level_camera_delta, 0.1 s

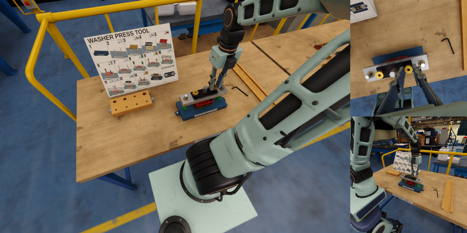R 185 475 473, 0 100 1, 93 0 37, 25. Base. Camera 626, 0 85 53, 100 0 0

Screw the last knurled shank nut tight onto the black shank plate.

R499500500500554500491 B500500500
